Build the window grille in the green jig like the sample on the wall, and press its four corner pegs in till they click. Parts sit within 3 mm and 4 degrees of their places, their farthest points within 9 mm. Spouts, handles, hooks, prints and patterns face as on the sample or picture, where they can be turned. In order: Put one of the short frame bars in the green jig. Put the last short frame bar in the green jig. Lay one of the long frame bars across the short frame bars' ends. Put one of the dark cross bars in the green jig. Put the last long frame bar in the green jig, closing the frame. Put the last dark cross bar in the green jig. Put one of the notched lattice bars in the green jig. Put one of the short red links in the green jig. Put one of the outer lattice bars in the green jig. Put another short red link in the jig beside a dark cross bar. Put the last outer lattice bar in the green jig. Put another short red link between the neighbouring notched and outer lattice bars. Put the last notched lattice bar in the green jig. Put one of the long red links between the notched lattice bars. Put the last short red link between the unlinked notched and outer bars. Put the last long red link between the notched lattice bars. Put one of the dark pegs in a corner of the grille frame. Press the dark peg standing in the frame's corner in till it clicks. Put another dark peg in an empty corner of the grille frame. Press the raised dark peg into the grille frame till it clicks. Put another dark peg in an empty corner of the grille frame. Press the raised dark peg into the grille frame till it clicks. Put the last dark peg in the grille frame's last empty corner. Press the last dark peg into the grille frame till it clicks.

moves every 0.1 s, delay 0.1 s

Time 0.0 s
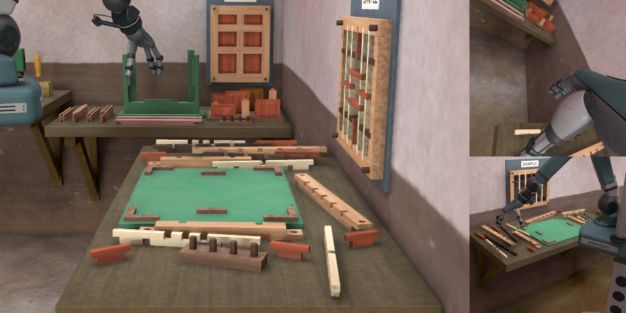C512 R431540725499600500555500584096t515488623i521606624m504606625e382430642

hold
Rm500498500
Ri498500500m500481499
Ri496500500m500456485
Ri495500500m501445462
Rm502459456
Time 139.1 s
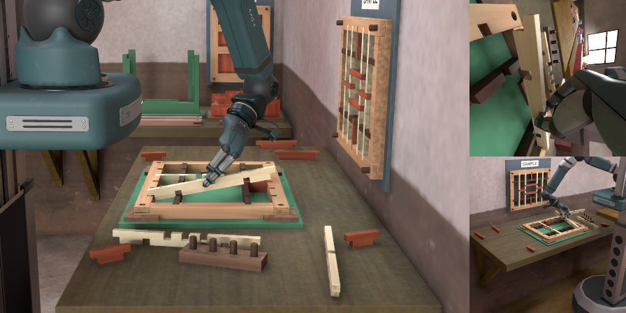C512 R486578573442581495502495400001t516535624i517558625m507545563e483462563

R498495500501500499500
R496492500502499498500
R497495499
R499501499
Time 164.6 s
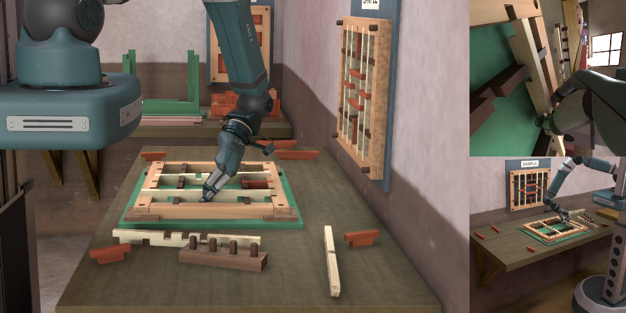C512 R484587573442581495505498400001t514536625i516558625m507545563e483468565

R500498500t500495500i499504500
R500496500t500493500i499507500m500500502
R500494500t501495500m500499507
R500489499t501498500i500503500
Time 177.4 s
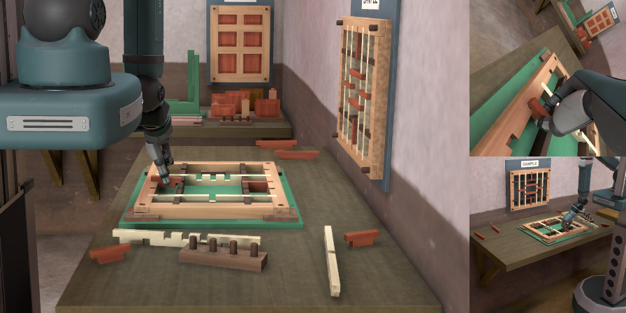C512 R462584600521598503497497600000t515536624i516557625m507545563e454445565

R502505500
hold
hold
hold
R503499499500500499500
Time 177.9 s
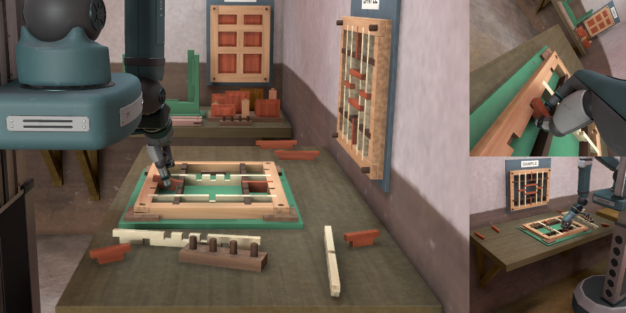C512 R462586600522598503498497600000t515535624i516557625m507545563e455446566

R505498499
R506498500500500499500
R506500500500500499500
R504503500
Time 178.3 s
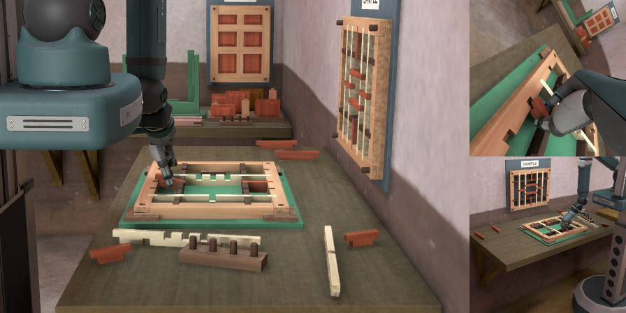C512 R464585600523597503497497600001t516535624i516557625m507545563e455446565

R502505500
R501504498
R501503498
R501502501
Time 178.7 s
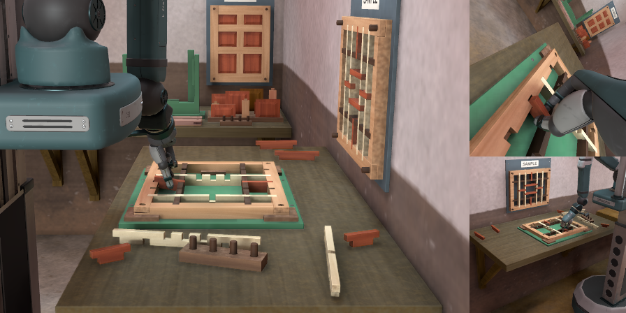C512 R464586600523597504497497600000t517536624i516558625m507545563e456446566

R501502503
R501503502
R500504500
R499505499
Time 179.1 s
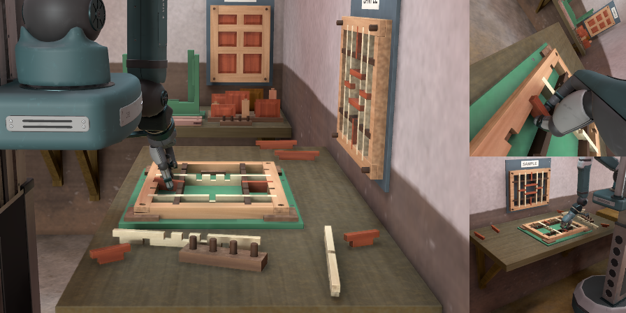C512 R464587600523597503497497600000t517536624i516557625m507545563e456447566

R497505500500500501500
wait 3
Rt500506498i501493498
R499500500t500501500i500500501
R499499500t500498500i500502500
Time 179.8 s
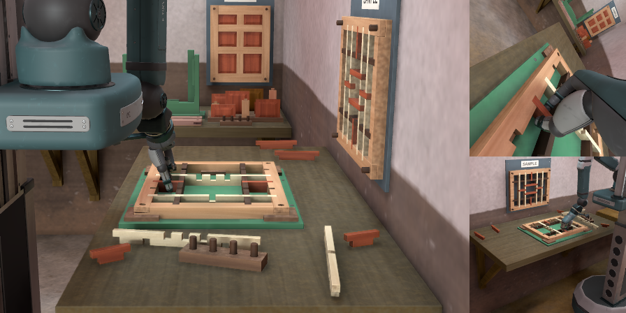C512 R463588600522597503497497600001t515535624i516558625m507545563e456448567

R500498500t501496500i500504499
R500497500t500494500i499506499m500500502
R500495500t500494500i499506500m500497504
R500492500t500497500m500500505
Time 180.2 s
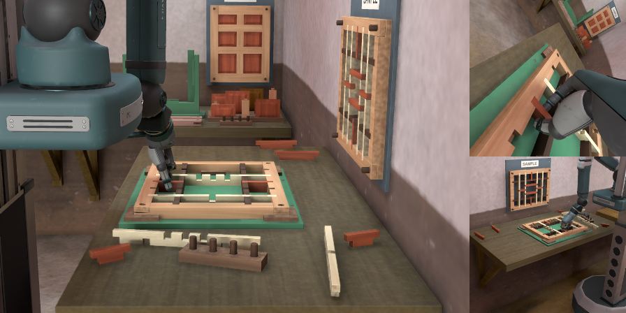C512 R463587600522597503497497600008t515531624i515563625m507545564e455447567

R501488499500501500500i500501500m500500504
R507482496500503501500m499502505
R515478491500506501500m499500506
R529479484501512502500
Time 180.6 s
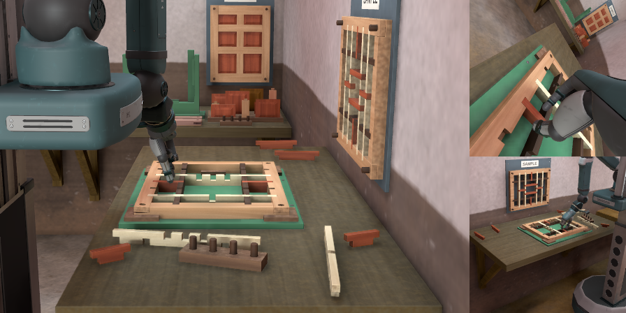C512 R465581599522598503500497600011t515529624i515565625m506544570e455443563

R542484475500517503500m500499503
R553490467500522504500
R558493461501524504500m500500501
R558495456501526503500
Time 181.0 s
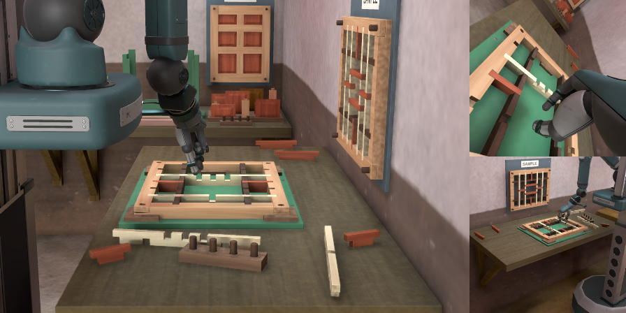C512 R482575588517599499526497596011t515529624i515565625m506543574e464436554

R557496452502526503500
R555497448502527503500
R553498445502527503500
R550499442502527503500
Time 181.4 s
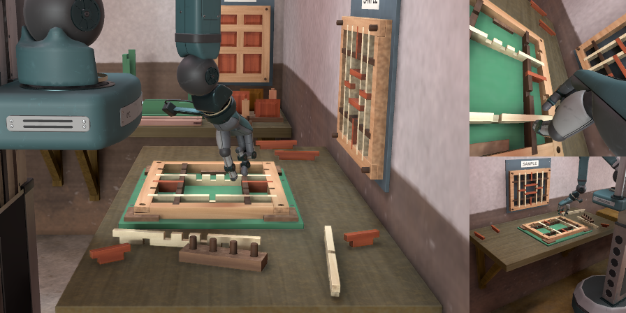C512 R504573569510599496560497580011t515529624i515565625m506543574e477434542

R547500440502527503500
R543502437502527503500
R540503435503527502500
R537504433503527502500
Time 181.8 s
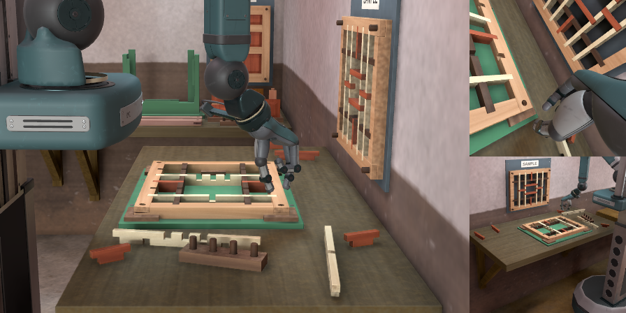C512 R522573546504600497586498551011t515529624i515565625m506543574e488433527

R533504431503527502500
R528505429503526501500
R524507430503525501500
R519510438503522501500
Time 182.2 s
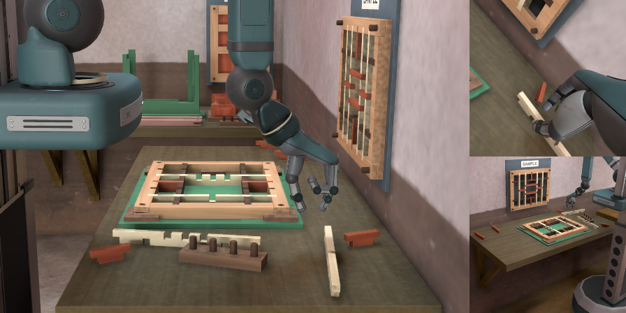C512 R535575520501600502599499515011t515529624i515565625m506543574e496435511

R514511449502517501500
R509511466501511500500
R504510480500506500500
R501506491
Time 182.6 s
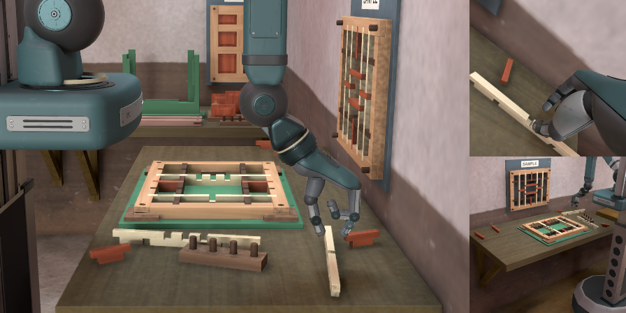C512 R540580503500600505600500494011t515529624i515565625m506543574e502439499

R500502496
hold
hold
R500510499
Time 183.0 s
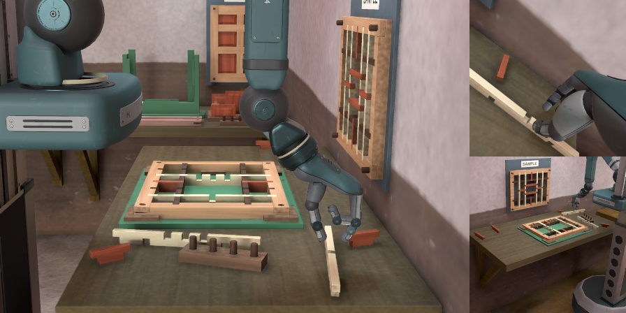C512 R540581501500600505600500493011t515529624i515565625m506543574e503440498

R500519499
R500521500
R500515500t500504500i500496500
R499510500
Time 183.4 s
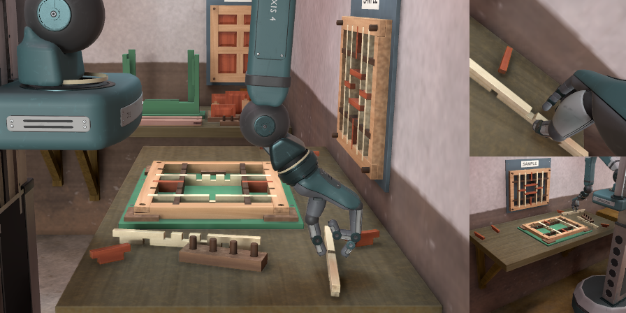C512 R540587501500600504600500493011t515529624i515565625m506543574e507446497

R500505500i500496500
R500503500t500503500i501495500
Rt500503500
R500501500i500495500
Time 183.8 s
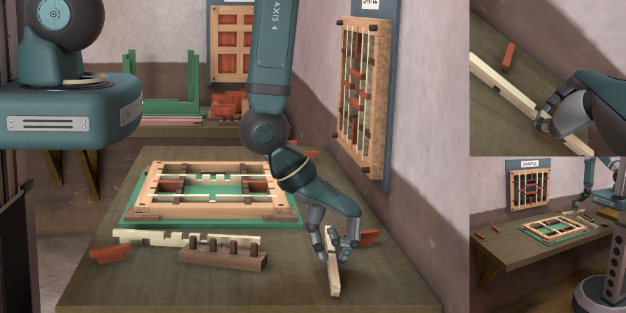C512 R540589501500600504600500493004t516533624i516560625m506544574e509449497

Rt499499500i500495500
Rt500502499i500497499
R500499500t500507498i501494497m500500498
R500496500t501512497i502492497m500500497
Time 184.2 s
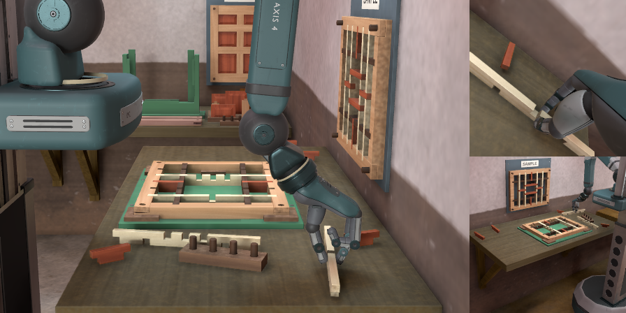C512 R540590501500600504600500493003t515533624i516557626m506544574e509449497

R500492500t501511497m500500497
R500489500i501491497m500500497
R500487500m500500497
R500481500m500500497
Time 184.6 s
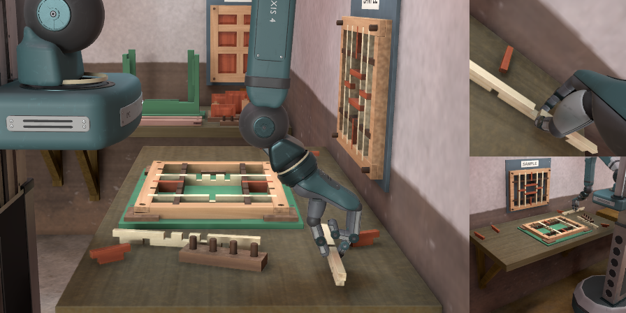C512 R540586501500600504600500493000t515535624i516557625m506544570e507446497

R499474502m500500497
R498470510499497499500
R496471520498492499500m500500497
R493476535497486499500
